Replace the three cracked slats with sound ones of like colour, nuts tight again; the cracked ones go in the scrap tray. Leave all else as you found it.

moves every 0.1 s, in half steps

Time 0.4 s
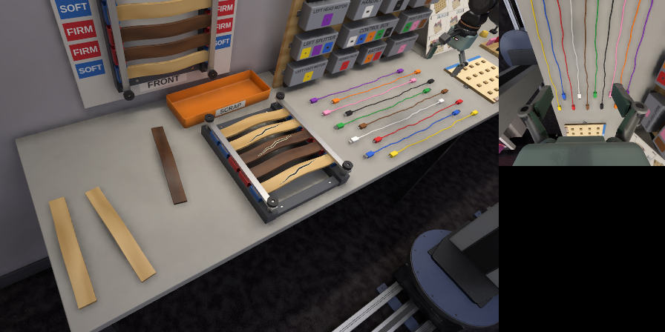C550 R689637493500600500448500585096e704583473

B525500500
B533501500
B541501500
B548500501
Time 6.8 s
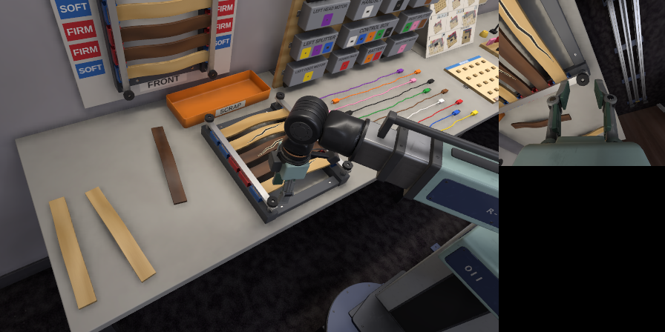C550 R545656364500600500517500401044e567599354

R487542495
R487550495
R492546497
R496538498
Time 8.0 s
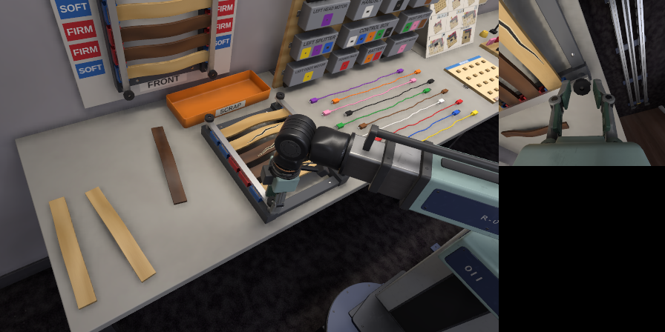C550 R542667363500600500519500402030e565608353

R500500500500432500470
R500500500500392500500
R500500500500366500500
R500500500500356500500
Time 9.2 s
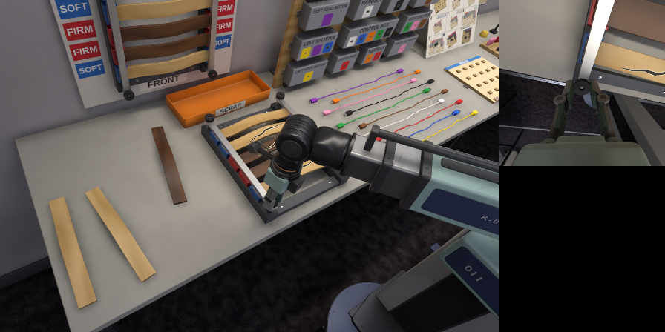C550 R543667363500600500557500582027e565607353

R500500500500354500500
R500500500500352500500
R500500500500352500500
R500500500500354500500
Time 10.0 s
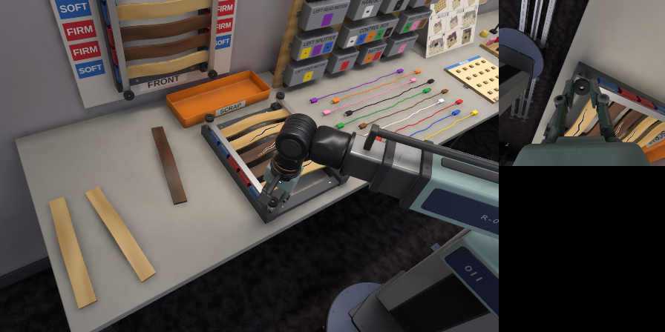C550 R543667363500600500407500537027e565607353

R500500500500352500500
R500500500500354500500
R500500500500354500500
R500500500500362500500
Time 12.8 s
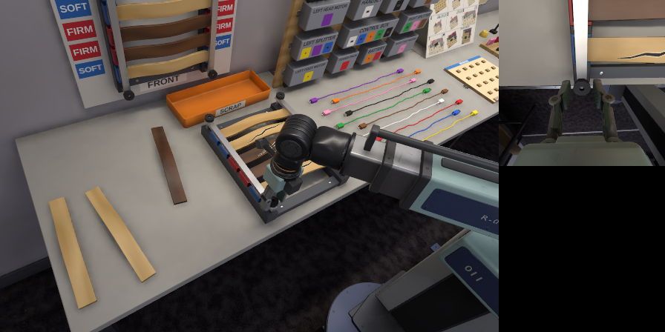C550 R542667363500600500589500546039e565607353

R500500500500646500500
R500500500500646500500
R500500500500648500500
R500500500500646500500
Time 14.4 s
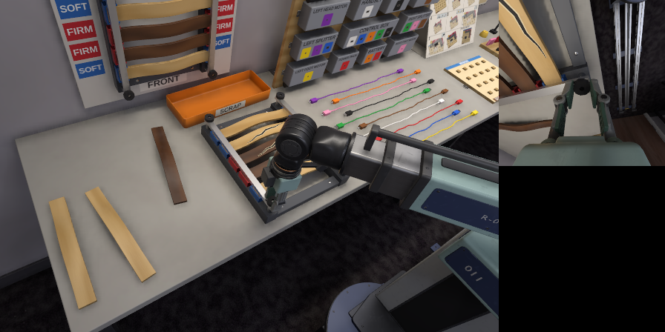C550 R543667363500600500541500409028e565607353

R500500500500364500500
R500500500500356500500
R500500500500354500500
R500500500500354500500
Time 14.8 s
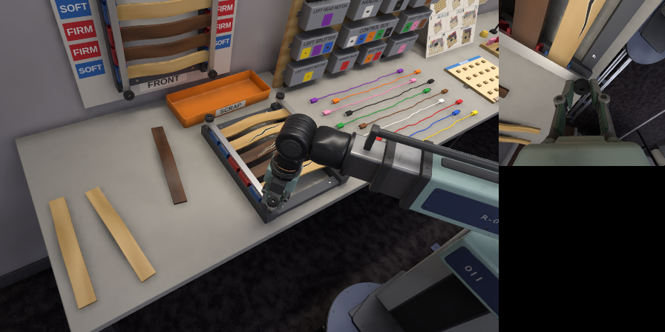C550 R543667363500600500593500462028e565607353

R500500500500352500500
R500500500500352500500
R500500500500352500500
R500500500500354500500
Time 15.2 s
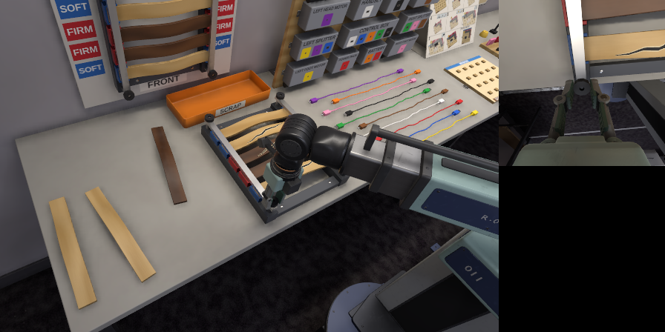C550 R542667363500600500581500559028e565607353

R500500500500354500500
R500500500500354500500
R500500500500352500500
R500500500500352500500
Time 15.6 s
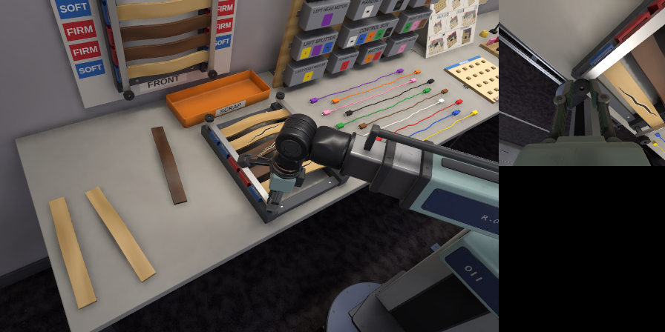C550 R542667363500600500504500600028e565607353

R500500500500354500500
R500500500500354500500
R500500500500354500500
R500500500500352500500
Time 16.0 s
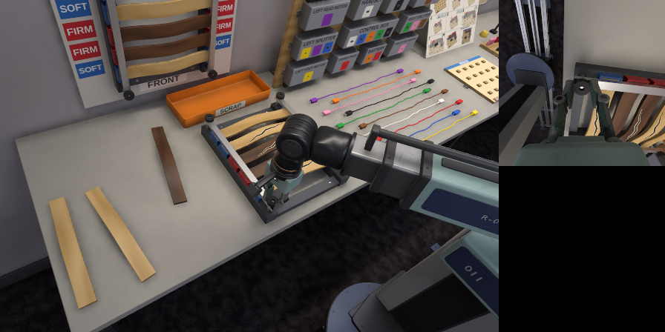C550 R543667363500600500425500566028e565607353

R500500500500352498500
R500500500500354498500
R500500500500354498500
R500500500500354500500
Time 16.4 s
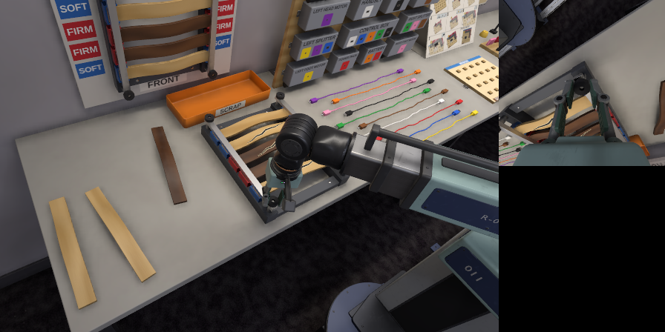C550 R543666363500600500402500482028e565607353

R500500500500352500500
R500500500500360500500
R500500500500402500500
hold
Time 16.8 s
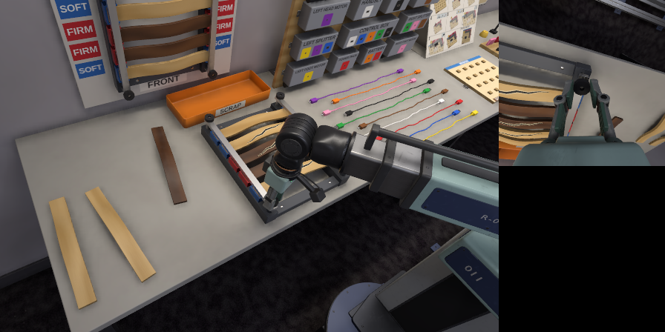C550 R543666363500600500439500421028e565607353

hold
hold
hold
R500500500502512500511
R500500500502530500500
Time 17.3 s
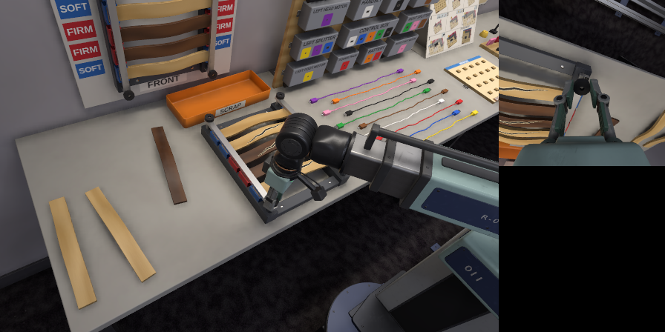C550 R543666363500600499440499420028e565607353

R500500500502570500500
R500500500500608500500
R500500500500634500500
R500500500500644500500
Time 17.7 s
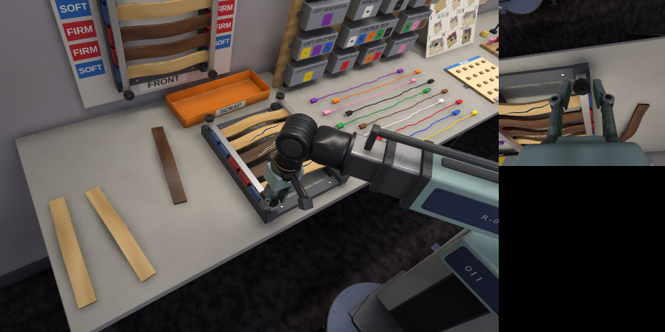C550 R543666363500600500407500464039e565607353

R500500500500646500500
R500500500500646500500
R500500500500646500500
R500500500500648500500
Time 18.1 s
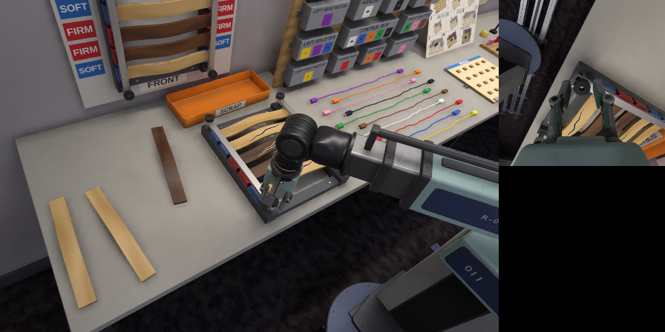C550 R543666363500600500408500540039e565607353

R500500500500648500500
R500500500500646500500
R500500500500646500500
R500500500500646500500
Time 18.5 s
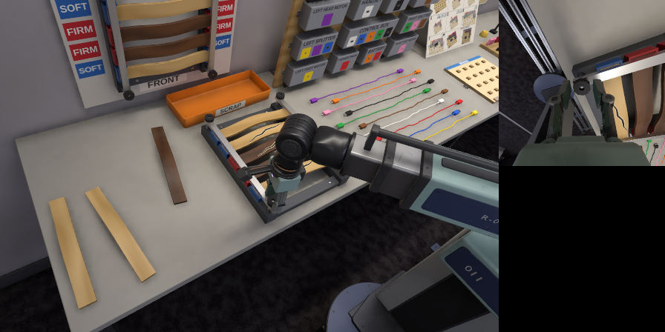C550 R543666363500600500485500599039e565607353

R500500500500646500500
R500500500500646500500
R500500500500648500500
R500500500500648500500
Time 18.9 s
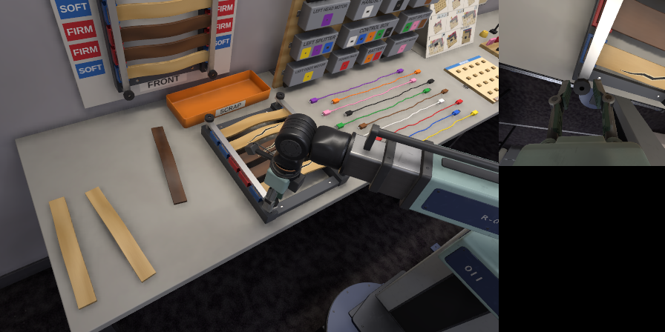C550 R543666363500600500568499573039e565607353

R500500500500646502500
R500500500500646502500
R500500500500646500500
R500500500500648500500
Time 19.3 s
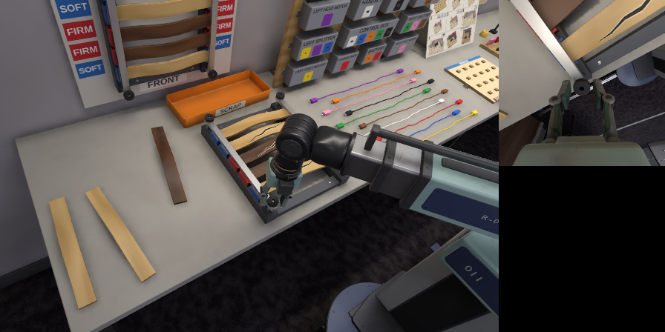C550 R543666363500600500600500492039e565607353

R500500500500646500500
R500500500500646500500
R500500500500646500500
R500500500500638500500
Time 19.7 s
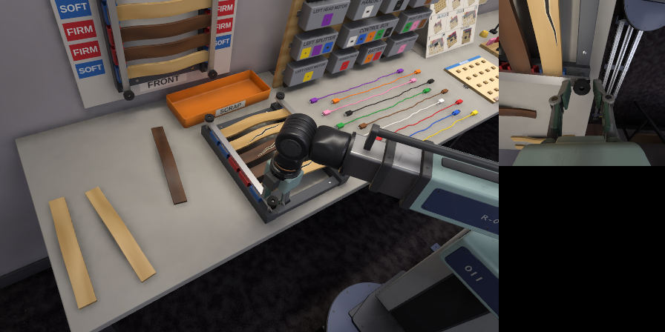C550 R543666363500600500556500417039e565607353

R500500500500598500500
hold
hold
hold
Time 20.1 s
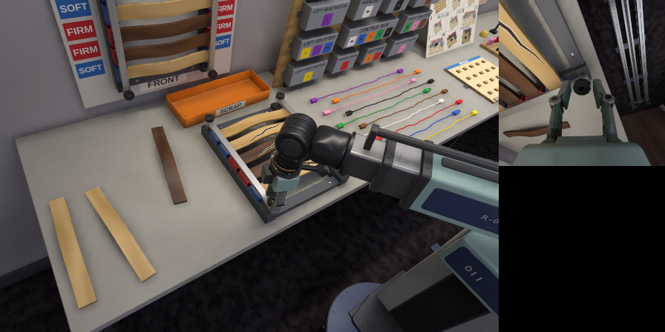C550 R543666363500600500516500401039e565607353

hold
R500500500500488500461
R500500500500470500500
R500500500500430500500
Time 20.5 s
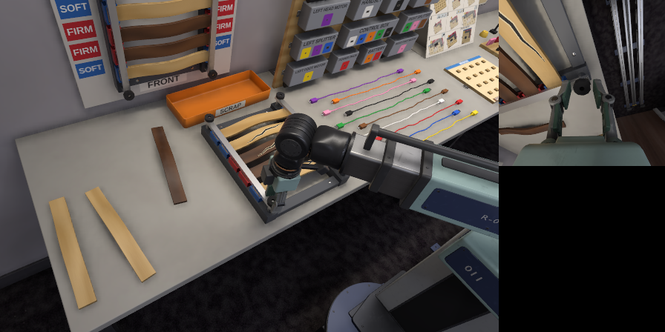C550 R543666363500600500527500404035e565607353

R500500500500392500500
R500500500500366500500
R500500500500356500500
R500500500500354500500
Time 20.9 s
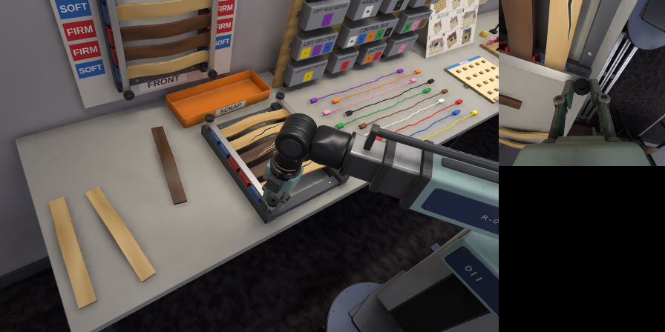C550 R543666363500600500588500452029e565607353

R500500500500352500500
R500500500500352500500
R500500500500354500500
R500500500500354500500
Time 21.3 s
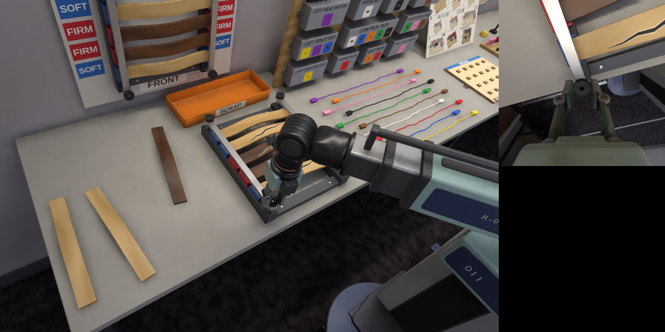C550 R542666363500600500596500529029e565607353

R500500500500354500500
R500500500500352500500
R500500500500352500500
R500500500500354500500
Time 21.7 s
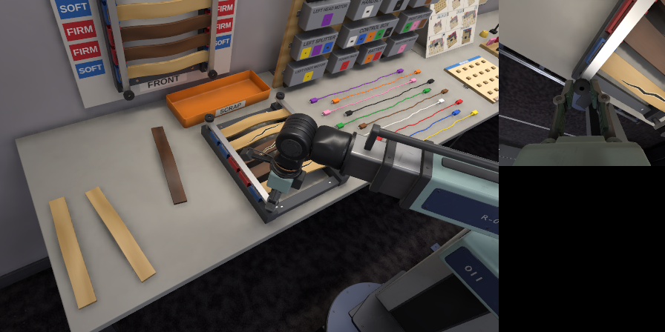C550 R542666363500600500526500596029e565607353

R500500500500354500500
R500500500500354500500
R500500500500352500500
R500500500500352500500
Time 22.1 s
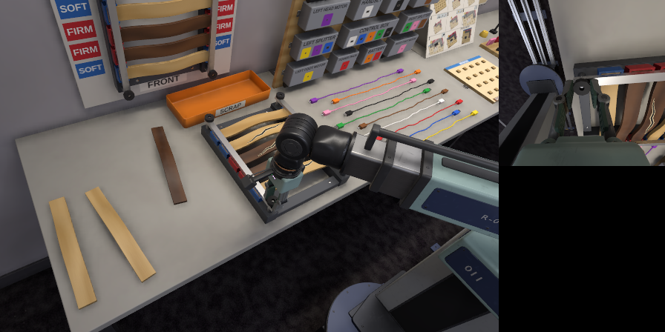C550 R542666363500600500441500581029e565607353

R500500500500352500500
R500500500500354500500
R500500500500354500500
R500500500500354500500
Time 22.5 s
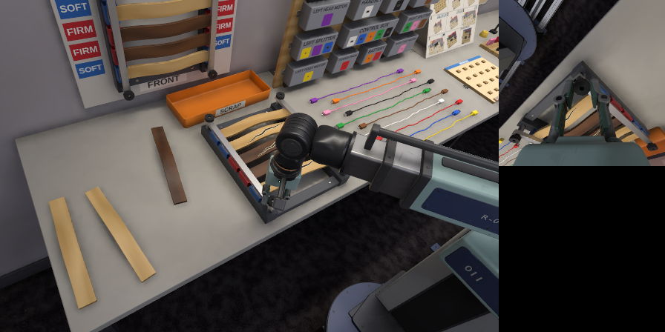C550 R543666363500600500400500505029e565607353

R500500500500354500500
R500500500500352500500
R500500500500360500500
R500500500500402500500
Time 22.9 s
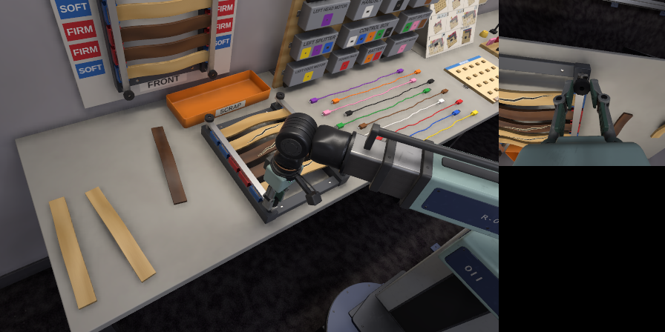C550 R543666363500600500432500427029e565607353

hold
hold
hold
hold
R500500500500512500510
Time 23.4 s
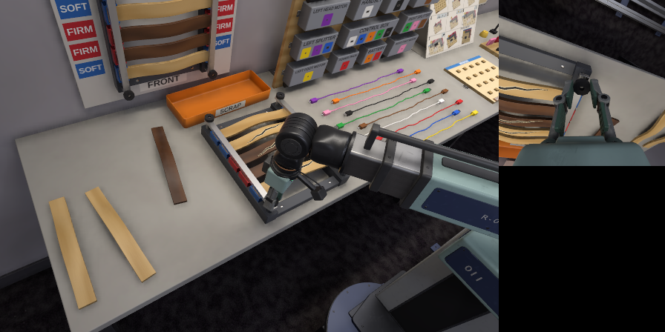C550 R543666363500600500441500419029e565607353

R500500500500530500500
R500500500500570500500
R500500500500608500500
R500500500500634500500
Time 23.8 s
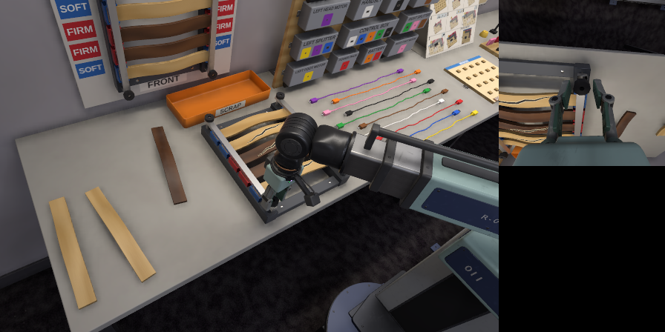C550 R543666363500600500417500445039e565607353

R500500500500644500500
R500500500500646500500
R500500500500646500500
R500500500500646500500
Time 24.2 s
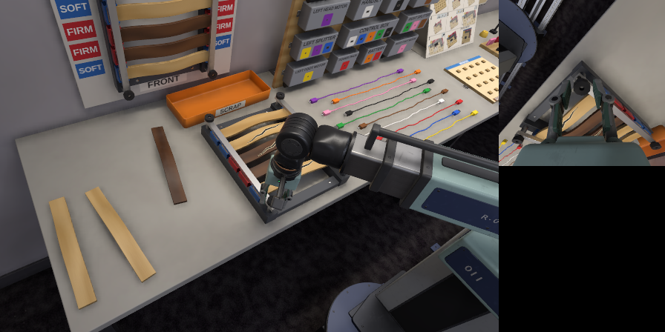C550 R543666363500600500404500530039e565607353

R500500500500646500500
R500500500500648498500
R500500500500648498500
R500500500500646500500
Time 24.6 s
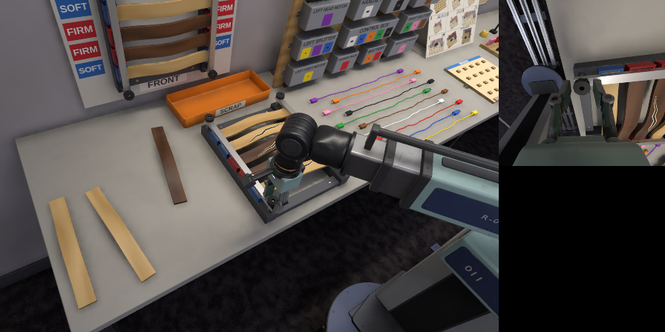C550 R543666363500600500454500589039e565607353

R500500500500646500500
R500500500500646500500
R500500500500648500500
R500500500500646500500
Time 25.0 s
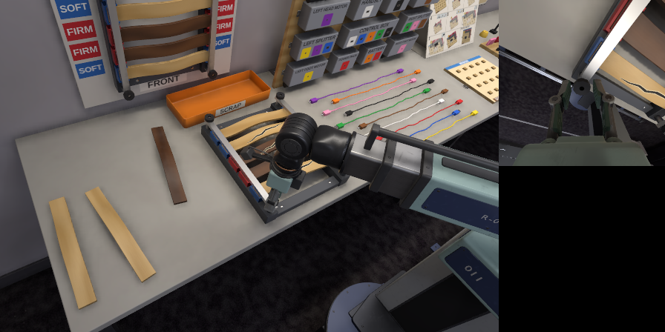C550 R543666363500600500550500586039e565607353

R500500500500646500500
R500500500500646500500
R500500500500648500500
R500500500500648500500
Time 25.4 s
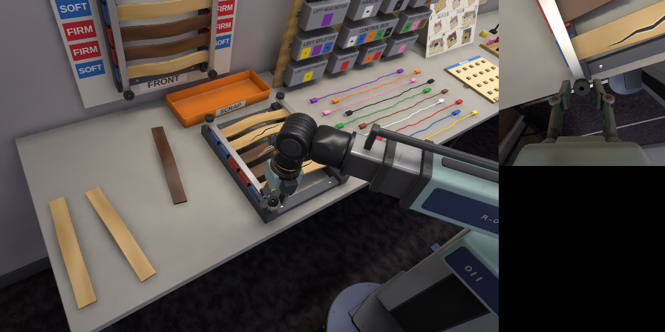C550 R543666363500600500599500514039e565607353

R500500500500646500500
R500500500500646500500
R500500500500646500500
R500500500500646500500
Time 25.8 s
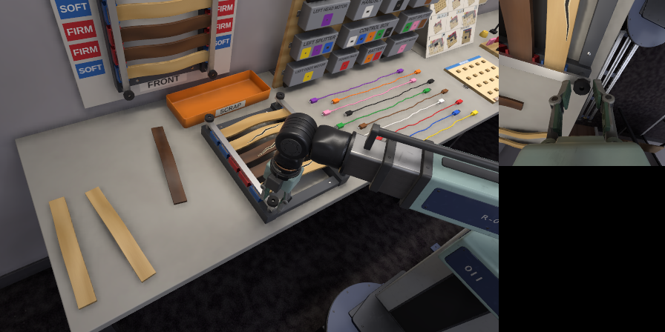C550 R543666363500600500573500432039e565607353

R500500500500638500500
R500500500500598500500
hold
hold
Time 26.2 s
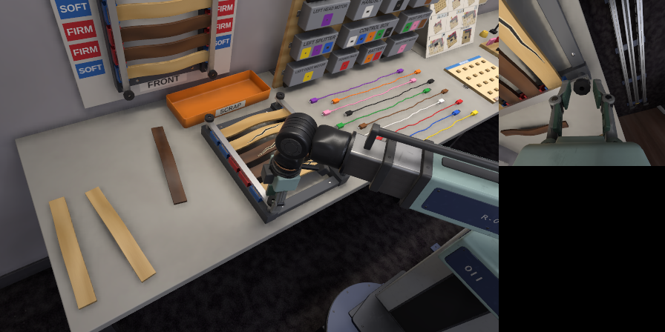C550 R543666363500600500517500401039e565607353

hold
hold
R500500500500488500461
R500500500500470500500
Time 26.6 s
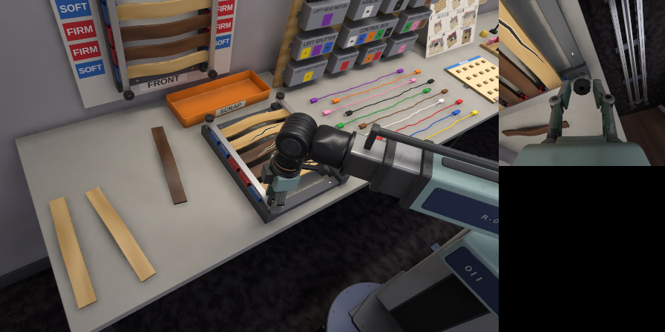C550 R543666363500600500520500402039e565607353

R500500500500430500500
R500500500500392500500
R500500500500366500500
R500500500500356500500
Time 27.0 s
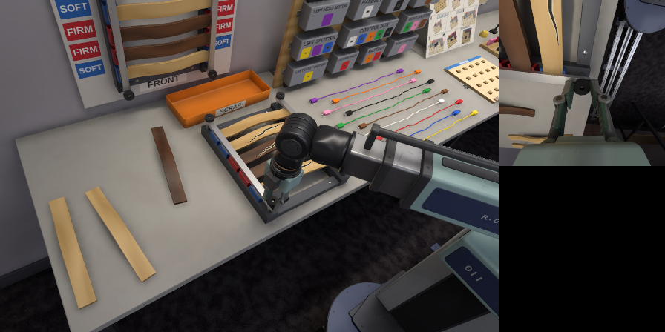C550 R543666363500600500575500434029e565607353

R500500500500354500500
R500500500500352500500
R500500500500352500500
R500500500500352500500
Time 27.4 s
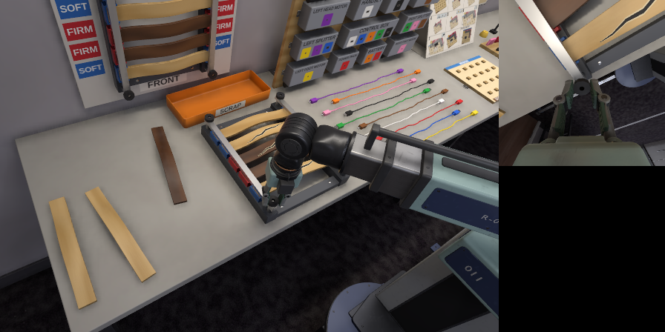C550 R543666363500600500598500518029e565607353

R500500500500354500500
R500500500500354500500
R500500500500354500500
R500500500500352500500
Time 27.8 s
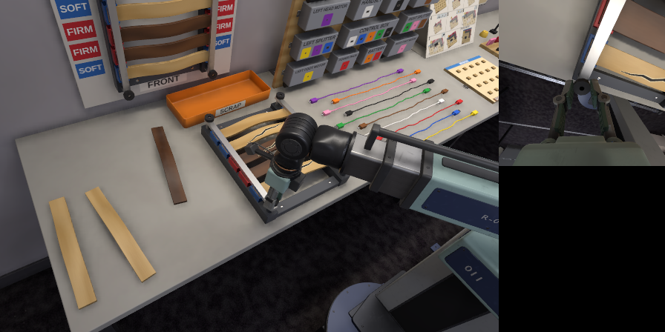C550 R542666363500600500548500588029e565607353

R500500500500352500500
R500500500500354500500
R500500500500354500500
R500500500500354500500
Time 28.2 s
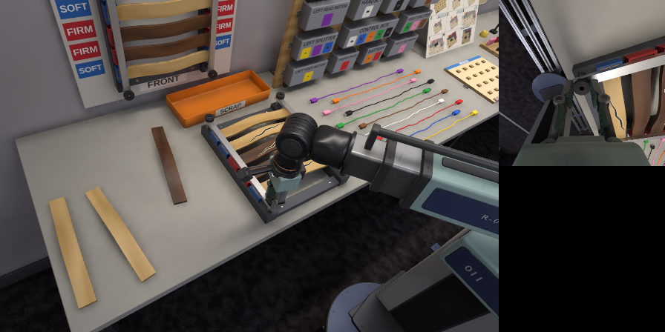C550 R542666363500600500461500592029e565607353

R500500500500352500500
R500500500500352500500
R500500500500354500500
R500500500500354500500
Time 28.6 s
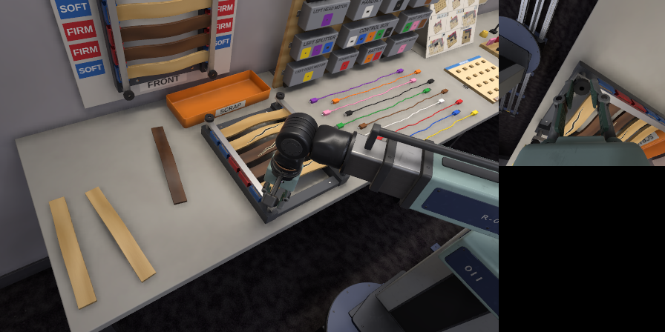C550 R543666363500600500404500527029e565607353

R500500500500354500500
R500500500500352500500
R500500500500352500500
R500500500500362500500
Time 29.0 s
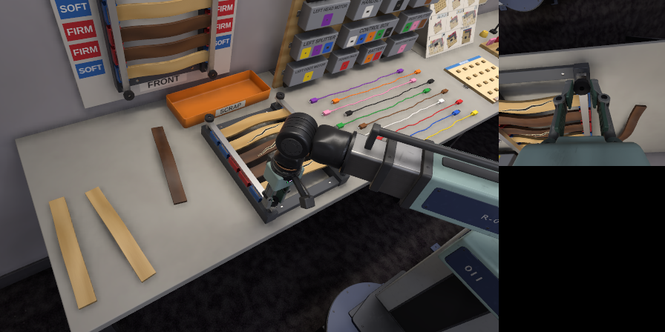C550 R543666363500600500413500450029e565607353

R500500500500404500500
R500500500500450500500
hold
hold
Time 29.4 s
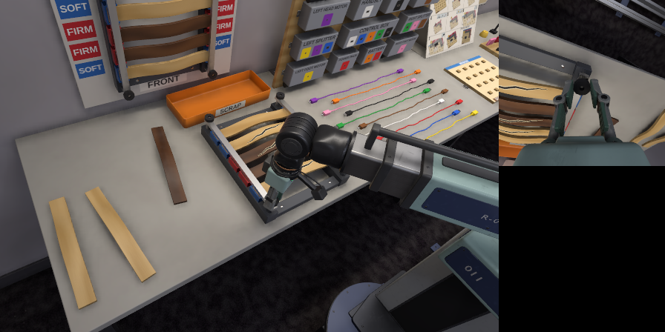C550 R543666363500600500442500419029e565607353

hold
R500500500500508500510
R500500500500520500500
R500500500500558500500
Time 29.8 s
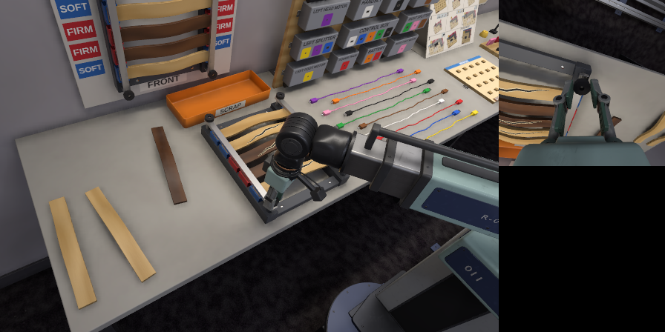C550 R543666363500600500438500421029e565607353

R500500500500598500500
R500500500500626500500
R500500500500636500500
R500500500500638500500
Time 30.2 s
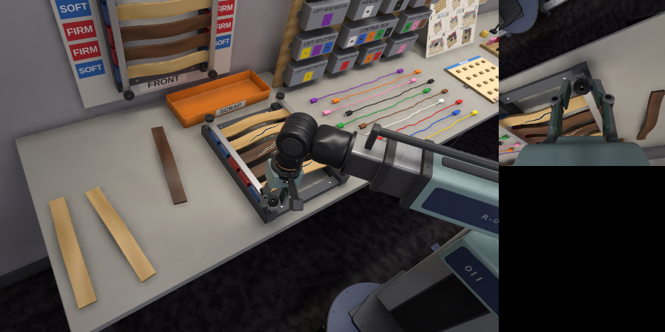C550 R543666363500600500401500487039e565607353

R500500500500638500500
R500500500500638500500
R500500500500638500500
R500500500500638500500
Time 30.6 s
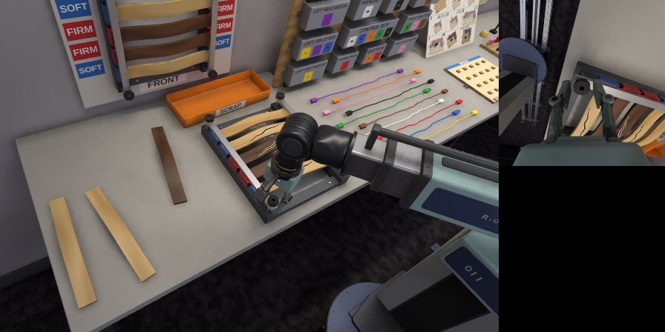C550 R543666363500600500425500566039e565607353

R500500500500638500500
R500500500500638500500
R500500500500638500500
R500500500498638500500
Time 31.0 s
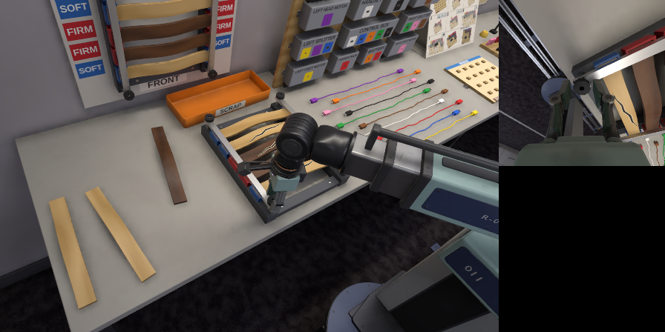C550 R543666363500600500499500600039e565607353

R500500500498638500500
R500500500500638500500
R500500500500638500500
R500500500500638500500
